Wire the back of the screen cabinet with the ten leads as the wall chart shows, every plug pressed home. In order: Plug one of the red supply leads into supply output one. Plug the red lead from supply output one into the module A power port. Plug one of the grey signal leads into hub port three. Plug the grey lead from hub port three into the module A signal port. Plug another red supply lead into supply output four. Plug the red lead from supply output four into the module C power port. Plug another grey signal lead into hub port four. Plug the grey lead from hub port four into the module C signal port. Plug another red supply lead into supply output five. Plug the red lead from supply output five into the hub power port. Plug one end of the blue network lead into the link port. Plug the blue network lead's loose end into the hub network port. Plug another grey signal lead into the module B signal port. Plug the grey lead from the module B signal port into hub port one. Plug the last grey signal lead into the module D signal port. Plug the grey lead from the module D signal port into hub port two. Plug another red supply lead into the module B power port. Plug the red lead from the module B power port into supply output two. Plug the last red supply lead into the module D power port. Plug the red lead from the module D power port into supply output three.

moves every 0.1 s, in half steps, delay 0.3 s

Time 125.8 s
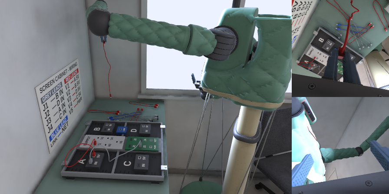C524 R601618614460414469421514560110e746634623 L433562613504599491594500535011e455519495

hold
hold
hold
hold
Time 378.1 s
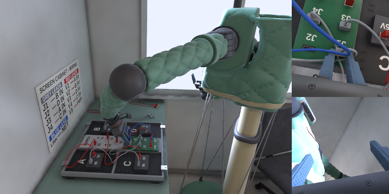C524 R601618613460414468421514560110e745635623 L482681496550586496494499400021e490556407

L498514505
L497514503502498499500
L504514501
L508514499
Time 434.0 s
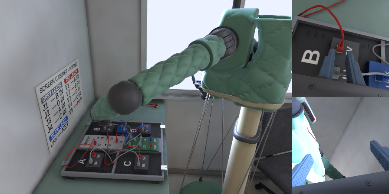C524 R601618613460414468421514560110e746635623 L439677545503571570600500495021e487572414

L501426491498484475500
L501442527497470461500
L503462558496462446500e466498535
L504474577494458441500e453506552
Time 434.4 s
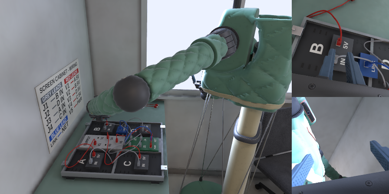C524 R601617613460414468422514560110e746635623 L439665537504571570600497497021e493564405

L502476578493456439500e453504554
L504478573490456440500e455500554
L504480573489456438500e453498559
L506484572486458441500e454504563
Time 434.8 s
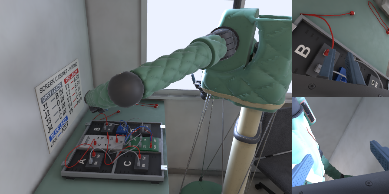C524 R601618613460414469421515560110e745636623 L439656548512570570588460525021e488563410

L505484575483456440540e453502567
L505490575482456441540e453498571
L503496575480456441540e452494576
L502500571478458442540e456498579
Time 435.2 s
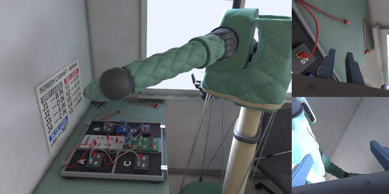C524 R601617613460414469421514560110e746635623 L439653563521569569552432552021e480562421

L503502571476458445523e458498580
L505506568475458445500e459496584
L504510566473458446500e460490586
L505512568468456445500e462492592
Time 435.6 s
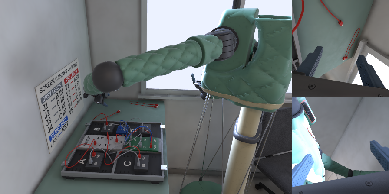C524 R601617613460414469421515560110e746635623 L439653578530569566502430571071e470561435

L504514566467456448500e466496592
L502514567468456450500e471496588
L501516565468456450500e476512589
L503518558467460454500e483522578
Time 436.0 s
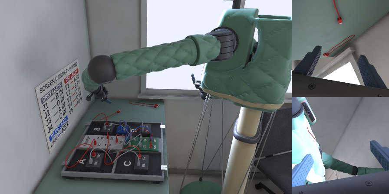C524 R601618613460414469422514560110e746636623 L439655590536569563461450577071e462559452

L504520547472464461500e490534563
L504532530481478477500e497542541
L503538514493490492500e501540527
L503530501499498498500e500526519
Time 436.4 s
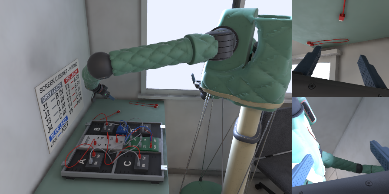C524 R601618613460414469421514560110e746635623 L439660605543569558425492565071e458560468

Le500512513
hold
hold
hold
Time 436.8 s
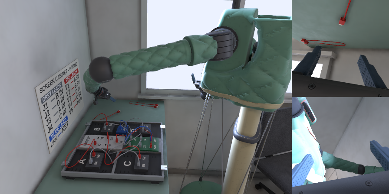C524 R601618613460414469421514560110e746635623 L439666608544569557420501560071e457567474

L503496501
hold
hold
L504496499
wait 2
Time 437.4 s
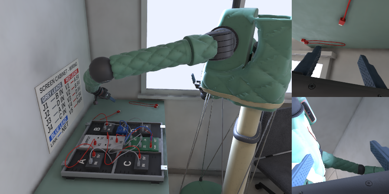C524 R601618613460414469421514560110e746635623 L439666608544569558420501560071e457567474

L502496499
L506508504500502500460
L515526514502506499460
L526552527502510499460
L536574536503514497467
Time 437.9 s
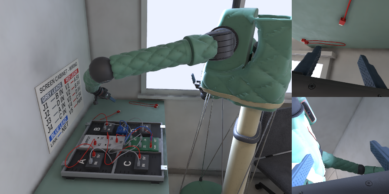C524 R601618613460414469421514560110e746635623 L439666607544569558420501560071e457567474

L540586543505516496500e510574571
L539582539506514498500e511570568
L528562531504508501500e513560550
L520548516502504499500e518562528
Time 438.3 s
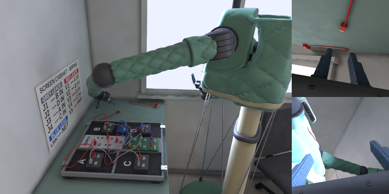C524 R601618613460414469422514560110e746635623 L445679613550567555425501566027e458575481

L511536507e517556519
L510534503
L505524502501500502500
hold
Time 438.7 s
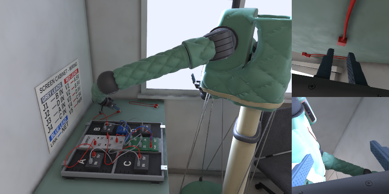C524 R601618614460414469421515560110e746635623 L450692619554565554429500571026e461588490

L500500500
hold
hold
hold
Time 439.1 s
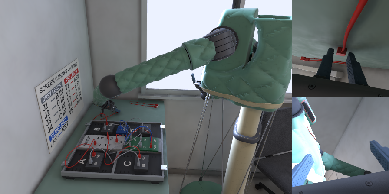C524 R601618613460414469421514560110e746635623 L450696619554565554429500571026e463593491

hold
L499498498
hold
L501496497
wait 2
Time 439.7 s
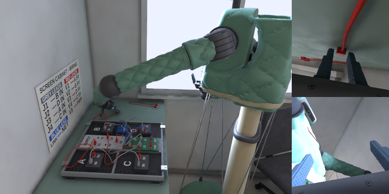C524 R601618614460414469421514560110e746635623 L450696619553565554429500571026e463593491

L502498499500500500474
hold
hold
hold
hold
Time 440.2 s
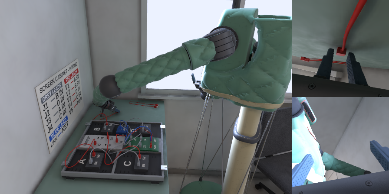C524 R601618614460414469421514560110e746635623 L450696619554565554429500571026e463593491

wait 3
L501474497
L501450496
L500426487e486456477
L501412472501502502500e485444463
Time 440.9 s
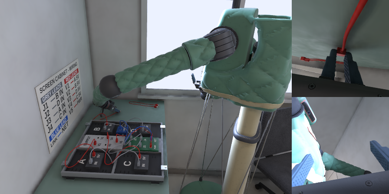C524 R601618614460414469421514560110e746635623 L450696619554565554429500571016e463593491

L497406448498510511500e484428448
L495414424494518525500e485416439
L490428400491528541500e488400430
L486440382489534553500e494394428
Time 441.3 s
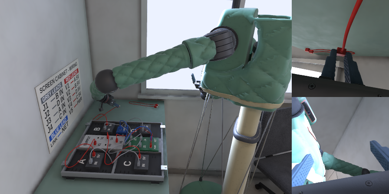C524 R601618614460414469421514560110e746635623 L450683617553566554429499571016e460584484

L484448376486536558500e502392425
L482448375487534560500e510394420
L481454373486532562500
L481460373486528562500
